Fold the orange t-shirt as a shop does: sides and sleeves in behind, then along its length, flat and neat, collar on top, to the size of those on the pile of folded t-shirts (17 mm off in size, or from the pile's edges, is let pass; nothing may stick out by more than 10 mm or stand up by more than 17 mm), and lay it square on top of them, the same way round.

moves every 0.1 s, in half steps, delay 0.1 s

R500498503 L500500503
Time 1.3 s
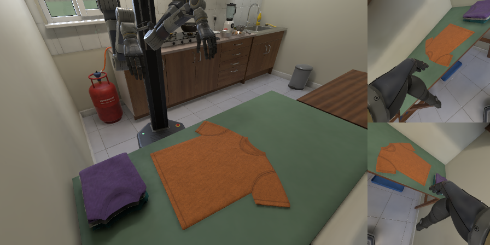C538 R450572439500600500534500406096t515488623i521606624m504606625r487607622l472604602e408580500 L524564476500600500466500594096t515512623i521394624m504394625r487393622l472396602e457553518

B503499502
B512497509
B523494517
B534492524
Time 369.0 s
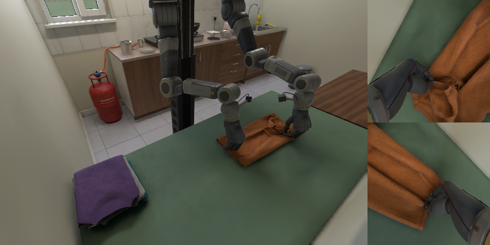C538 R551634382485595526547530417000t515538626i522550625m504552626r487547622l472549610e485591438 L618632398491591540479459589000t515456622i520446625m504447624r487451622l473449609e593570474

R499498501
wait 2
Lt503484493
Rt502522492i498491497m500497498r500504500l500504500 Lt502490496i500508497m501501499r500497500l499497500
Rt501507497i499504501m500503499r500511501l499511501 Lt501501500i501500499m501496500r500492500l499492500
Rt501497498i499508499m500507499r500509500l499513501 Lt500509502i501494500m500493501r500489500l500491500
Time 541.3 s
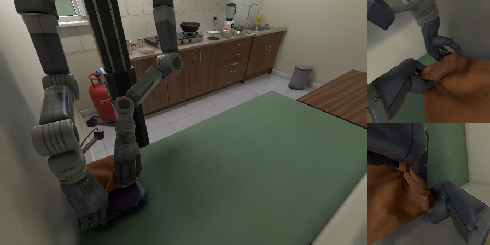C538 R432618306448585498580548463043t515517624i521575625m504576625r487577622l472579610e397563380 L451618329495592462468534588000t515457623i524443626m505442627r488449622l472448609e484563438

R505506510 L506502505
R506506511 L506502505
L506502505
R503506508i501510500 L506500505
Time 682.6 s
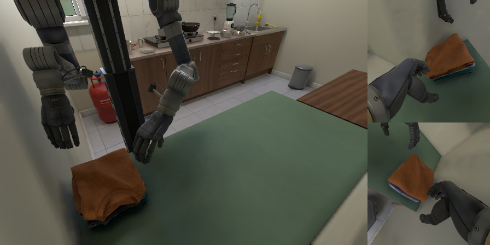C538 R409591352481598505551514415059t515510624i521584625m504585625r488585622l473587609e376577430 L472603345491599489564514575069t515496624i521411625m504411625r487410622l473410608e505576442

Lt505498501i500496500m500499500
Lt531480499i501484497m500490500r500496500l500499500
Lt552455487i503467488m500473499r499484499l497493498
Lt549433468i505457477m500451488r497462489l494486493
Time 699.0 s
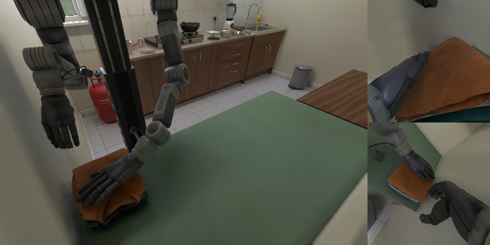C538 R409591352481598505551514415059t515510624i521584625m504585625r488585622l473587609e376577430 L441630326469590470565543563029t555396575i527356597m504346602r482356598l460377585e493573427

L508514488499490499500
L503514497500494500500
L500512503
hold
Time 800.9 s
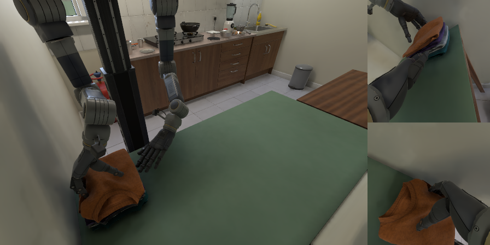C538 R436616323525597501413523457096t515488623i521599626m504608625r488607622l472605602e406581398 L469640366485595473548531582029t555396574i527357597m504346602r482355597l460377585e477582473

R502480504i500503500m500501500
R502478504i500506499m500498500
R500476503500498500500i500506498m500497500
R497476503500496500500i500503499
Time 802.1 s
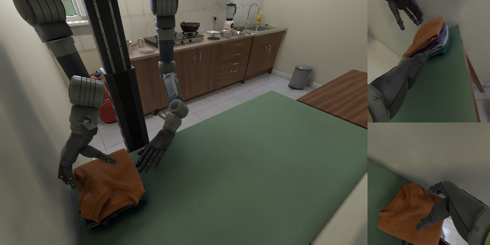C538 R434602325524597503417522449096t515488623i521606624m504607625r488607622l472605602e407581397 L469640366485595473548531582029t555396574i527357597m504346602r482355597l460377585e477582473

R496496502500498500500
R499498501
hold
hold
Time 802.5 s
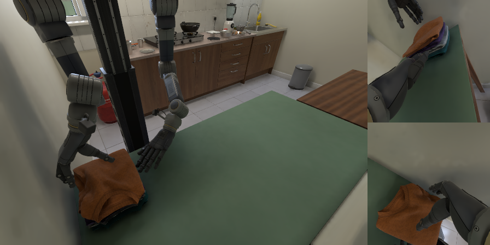C538 R433602325524597504417522448096t515488623i521606624m504607625r488607622l472605602e407581397 L469640366485595473548531582029t555396574i527357597m504346602r482355597l460377585e477582473

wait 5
R500500503
R504500504
R509502508
R512504511
R513508512499502499500
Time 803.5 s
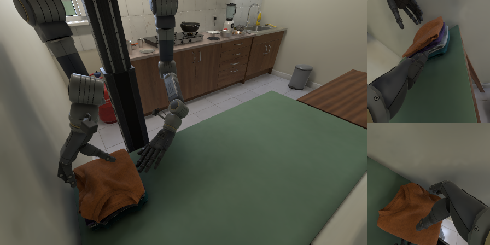C538 R434602326524597504417522448096t515488623i521606624m504607625r488607622l472605602e407581398 L469640366485595473548531582029t555396574i527357597m504346602r482355597l460377585e477582473

R515508513500502497500
R512506513500502497500
R512504511
R509504508
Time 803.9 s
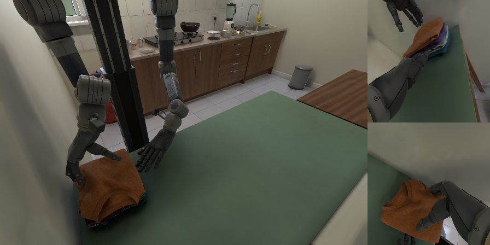C538 R437604328525597503417523449096t515488623i521606624m504607625r488607622l472605602e406581399 L469640366485595473548531582029t555396574i527357597m504346602r482355597l460377585e477582473

R506502505
hold
R500500503
hold
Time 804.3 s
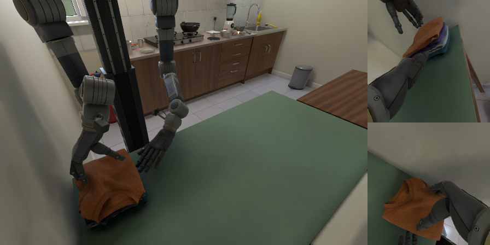C538 R439605329525597503417523449096t515488623i521606624m504607625r488607622l472605602e406581399 L469640366485595473548531582029t555396574i527357597m504346602r482355597l460377585e477582473

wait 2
R499502501
R499508501
R500510503
R500510503
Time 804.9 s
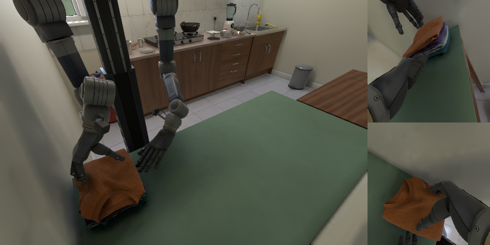C538 R439605329525597503417523449096t515488623i521606624m504607625r488607622l472605602e406581399 L469640366485595473548531582029t555396574i527357597m504346602r482355597l460377585e477582473

R499510501
R499510501
R499508501
R500508503
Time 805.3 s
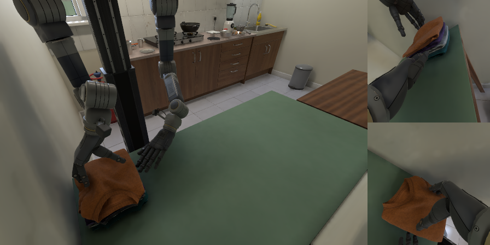C538 R439608329525597503417523449096t515488623i521606624m504607625r488607622l472605602e405581400 L469640366485595473548531582029t555396574i527357597m504346602r482355597l460377585e477582473

R500510503
R499510501
R499508501
R499508501
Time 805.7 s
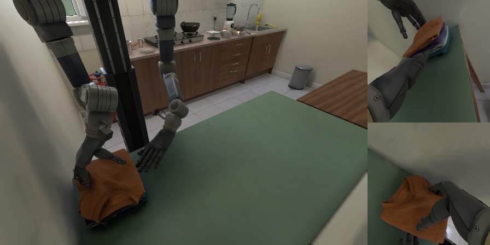C538 R439610329525597503417523449096t515488623i521606624m504607625r488607622l472605602e404582400 L469640366485595473548531582029t555396574i527357597m504346602r482355597l460377585e477582473

R500510503
R500510503
R500510503
R499510501
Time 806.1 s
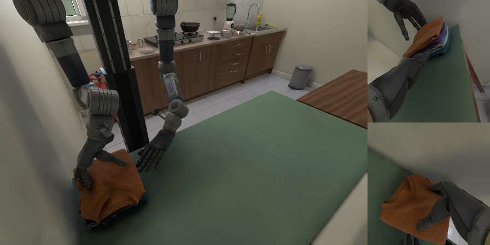C538 R439612329525597503417523449096t515488623i521606624m504607625r488607622l472605602e403582401 L469640366485595473548531582029t555396574i527357597m504346602r482355597l460377585e477582473

R499510501
R499510501
R501510501m500499501
R501512501
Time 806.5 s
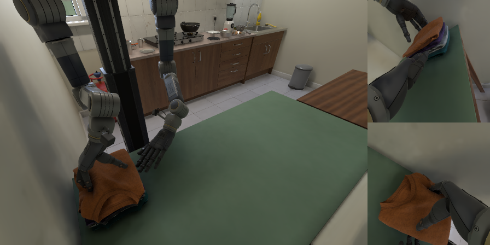C538 R439615329525597503417523449096t515488623i521606624m504607625r488607622l472605602e402582401 L469640366485595473548531582029t555396574i527357597m504346602r482355597l460377585e477582473

R499498501r500499500
hold
R500502500
hold
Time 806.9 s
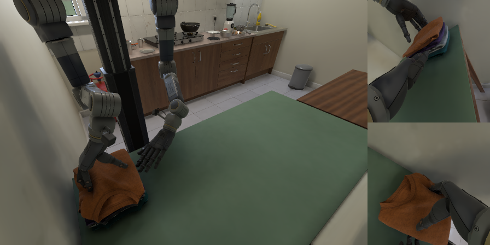C538 R439615329524597503417522449096t515488623i521606624m504606625r488607622l472605602e403582401 L469640366485595473548531582029t555396574i527357597m504346602r482355597l460377585e477582473

hold
Rr500501500
hold
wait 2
R497500500
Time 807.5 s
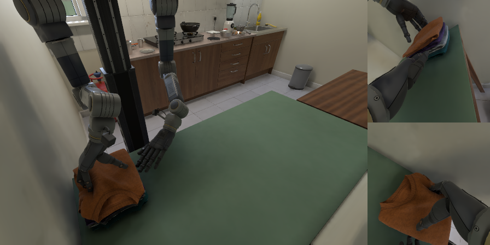C538 R439615329525597503417522449096t515488623i521606624m504606625r488607622l472605602e403582401 L469640366485595473548531582029t555396574i527357597m504346602r482355597l460377585e477582473

R496502499
R496502499m500501500
R494502498
R493502496
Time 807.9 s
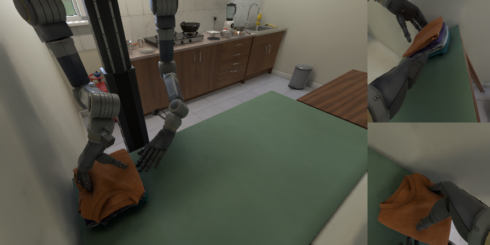C538 R439615329525597503417523449096t515488623i521606624m504605626r488607622l472605602e403582401 L469640366485595473548531582029t555396574i527357597m504346602r482355597l460377585e477582473

R494502498r500499500
R493502499
R491502498m500503499
R493502496
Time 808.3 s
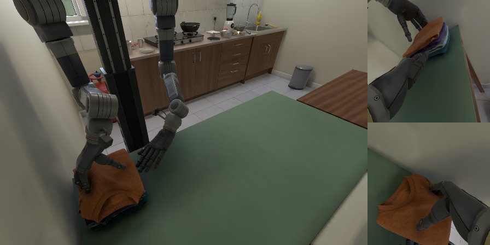C538 R437615328525597503417523449096t515488623i521606624m504605626r488606622l472605602e402582401 L469640366485595473548531582029t555396574i527357597m504346602r482355597l460377585e477582473

R494502498
R494502498r500501500
R494502498
R493500499
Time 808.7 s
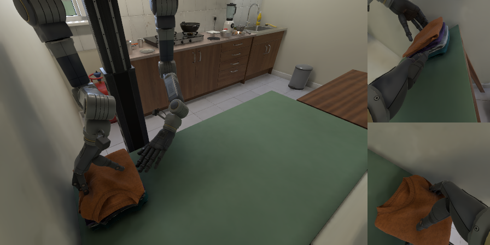C538 R436615327525597503417523449096t515488623i521606624m504607625r488607622l472605602e402582401 L469640366485595473548531582029t555396574i527357597m504346602r482355597l460377585e477582473

R493502499
Rm500502500
hold
hold
R500502500m500503501
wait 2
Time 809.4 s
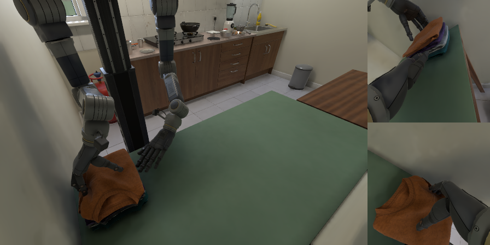C538 R436615327525597503417523449096t515488623i521606624m504605626r488607622l472605602e402582401 L469640366485595473548531582029t555396574i527357597m504346602r482355597l460377585e477582473

hold
Rm500504499
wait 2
R499498501 L504498504
R499492501 L510498509
R499486501m500504499 L516498515
R499478501 L519496517500498500500
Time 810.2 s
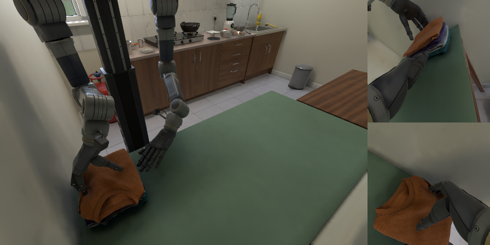C538 R436615327525597503417523449096t515488623i521606624m504608625r488607622l472605602e402582401 L471640367485595474548531582029t555396574i527357597m504346602r482355597l460377585e477582473

R499470501500498500500m500499500 L519492517500496500500
R497464503500494503500m500497501 L515484516503492500500
R496464504499492504500 L511470512504490498500
R493464505499490504500 L506460511505490497500
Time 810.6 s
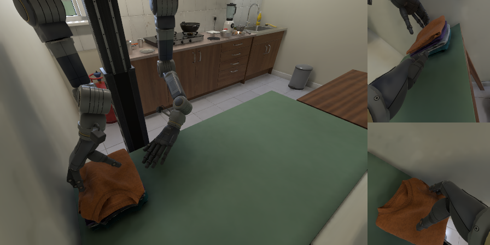C538 R435609327524597504418522448096t515488623i521606624m504608625r488607622l472605602e404582400 L475638370486595474545530584029t555396574i527357597m504346602r482355597l460377585e475581476

R492464506499490504500m500499500 L503452508505490497500
R491466508500490506500 L502450507505490497500
R491466508500488506500 L502452504505488497500
R491464508499488504500 L499456501505488497500
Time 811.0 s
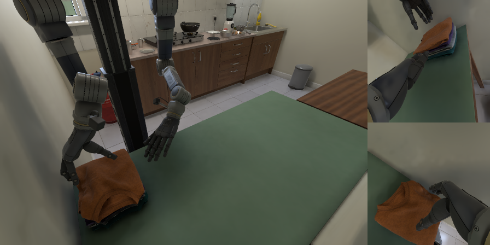C538 R434601328520598505421519442096t515488623i521606624m504606625r488607622l472605602e405581399 L476628372490597477539526589029t555396574i527357597m504346602r482355597l460377585e474580480

R488464508499488504500 L493460499507488498500
R486464507499486504500 L487462497507486498500
R485462508498484506500 L484462491507486498500
R484462510498486506500 L479462487507486498500
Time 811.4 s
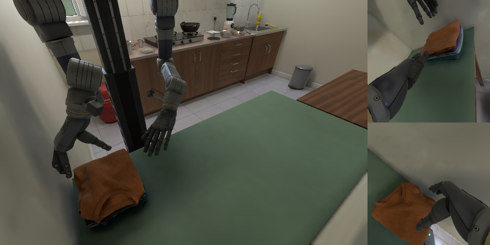C538 R431593329516599506427516434096t515488623i521606624m504606625r488607622l472605602e405581398 L475619371494598481530520593029t555396574i527357597m504346602r482355597l460377585e474580480

R484468510499488504500 L479468487507486498500
R488474508499490504500 L481474488506488500500
R490480505499492504500 L484480491503492500500
R493486505500494503500 L488486495501496499500
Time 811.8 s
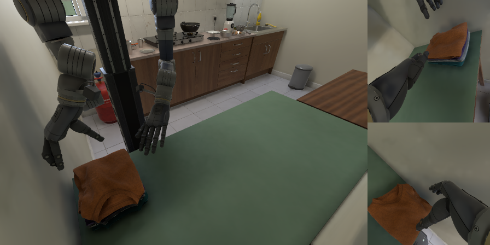C538 R428586331512599506433512427096t515488623i521606624m504606625r488607622l472605602e405581398 L471612369497599485520515597029t555396574i527357597m504346602r482355597l460377585e477581476

R496492504
L499496501500500500500
L499498501
hold
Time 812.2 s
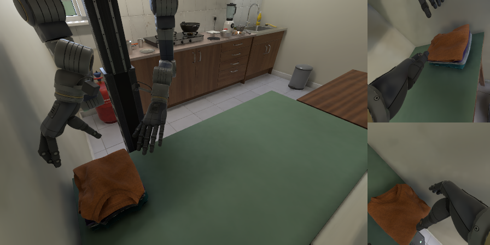C538 R427584331510599506435512425096t515488623i521606624m504606625r488607622l472605602e405581397 L470610368498599486519514597029t555396574i527357597m504346602r482355597l460377585e478582475

hold
hold
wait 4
L497502500500504500500
L496504496499508501500
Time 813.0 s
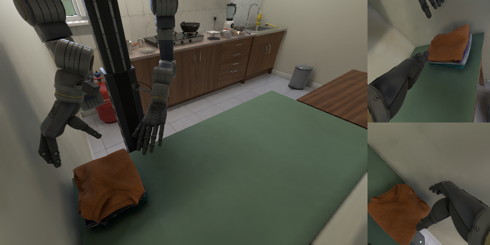C538 R427585331510599506435512425096t515488623i521606624m504606625r488607622l472605602e405581397 L470610368498599486519514597029t555396574i527357597m504346602r482355597l460377585e478582475

L494506492496512502500
L491508489495516503500
L488510484495522503500
L483512480493526502500
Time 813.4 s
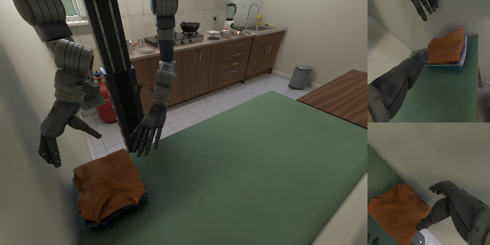C538 R427585331510599506435512425096t515488623i521606624m504606625r488607622l472605602e405581397 L468612365494599484529517594029t555396574i527357597m504346602r482355597l460377585e478582473

L482512478492526503500
L480512477493526505500
L479512476495526503500
L477512477493526502500
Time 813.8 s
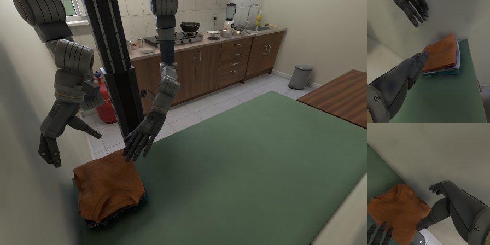C538 R427585331510599506435512425096t515488623i521606624m504606625r488607622l472605602e405581397 L464615360488597481547523585029t555396574i527357597m504346602r482355597l460377585e480583467

L475512477493526505500
L474512475493526505500
L471512472493524505500
L469512472495522506500
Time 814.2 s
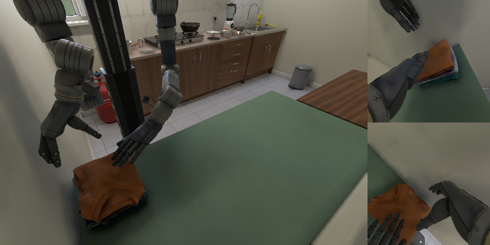C538 R427585331510599506435512425096t515488623i521606624m504606625r488607622l472605602e405581397 L458618354482596479563528573029t555396574i527357597m504346602r482355597l460377585e483583459

L467512471495524506500
L467512471495524506500
L467512474496520504500
L472510478496516504500
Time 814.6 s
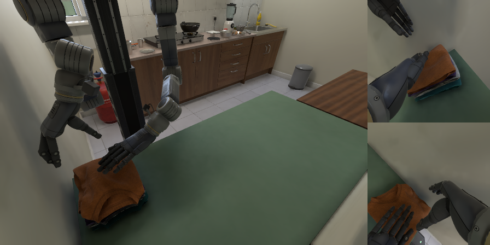C538 R427585331510599506435512425096t515488623i521606624m504606625r488607622l472605602e405581397 L450621347474594480573533560029t555396574i527357597m504346602r482355597l460377585e486581448

L479506484496512504500
L487502491496508502500
hold
L499500501
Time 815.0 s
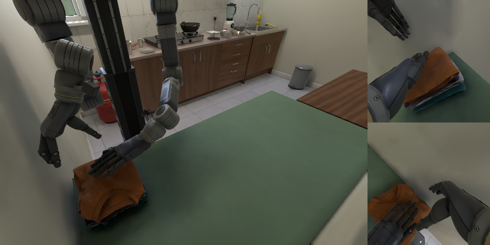C538 R427585331510599506435512425096t515488623i521606624m504606625r488607622l472605602e405581397 L446622343470593480577536553029t555396574i527357597m504346602r482355597l460377585e487579441

L500500503500500500500
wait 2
L499504501
L499508501
L499508501
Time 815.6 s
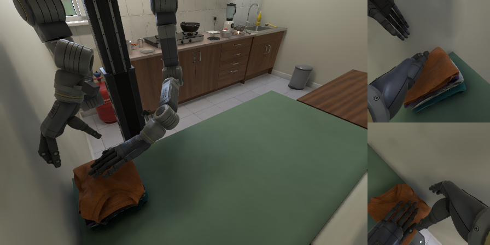C538 R427585331510599506435512425096t515488623i521606624m504606625r488607622l472605602e405581397 L446623343470593480577536553029t555396574i527357597m504346602r482355597l460377585e487579441

L499508501
L499508501
L499508501
L499508501
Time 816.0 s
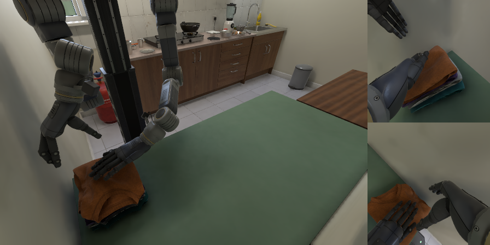C538 R427585331510599506435512425096t515488623i521606624m504606625r488607622l472605602e405581397 L446625343470593480577536553029t555396574i527357597m504346602r482355597l460377585e487579441

L499508501
L499510501
L499510501
L500508500
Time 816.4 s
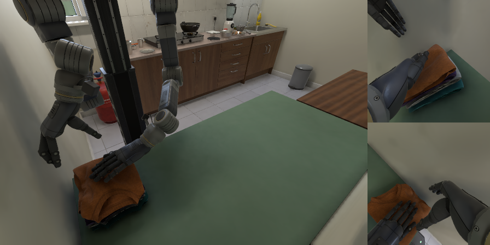C538 R427585331510599506435512425096t515488623i521606624m504606625r488607622l472605602e405581397 L445627343470593480577536553029t555396574i527357597m504346602r482355597l460377585e487579440

L501508501
L500508503
L499508501
L499510501
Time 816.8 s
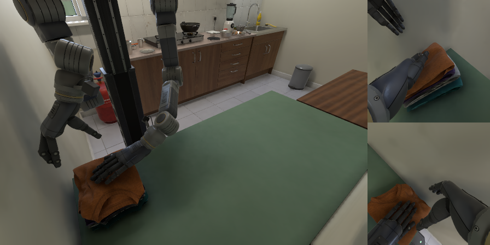C538 R427585331510599506435512425096t515488623i521606624m504606625r488607622l472605602e405581397 L445629343470593480577536553029t555396574i527357597m504346602r482355597l460377585e487579440

L499510501r500500501
L499508501
L499508501m500500499
L499510501
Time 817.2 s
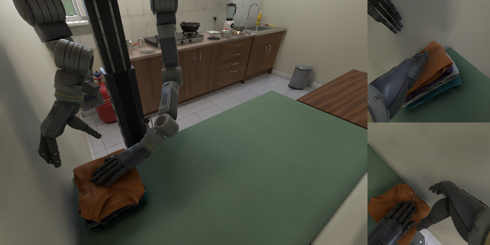C538 R427585331510599506435512425096t515488623i521606624m504606625r488607622l472605602e405581397 L445631343470593480577536553029t555396574i527356597m504346602r482355597l460377585e486579439

L499510501m500501500
L499510501
L499512501m501502503
L499512501i500501501r500502501
